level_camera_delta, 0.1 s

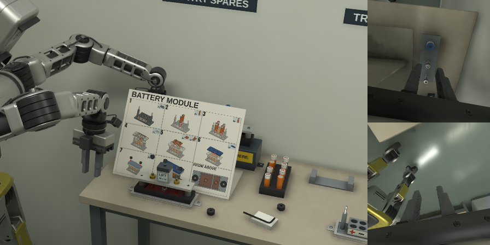R -244 882 1390, -8 98 -15, 88 0 -47, 32. L -75 999 1872, 0 100 -1, 46 0 89, 29. Base. Camera 1078, 1 46 89, 100 -3 0

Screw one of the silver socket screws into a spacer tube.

R500500500 L500504500 B500500500
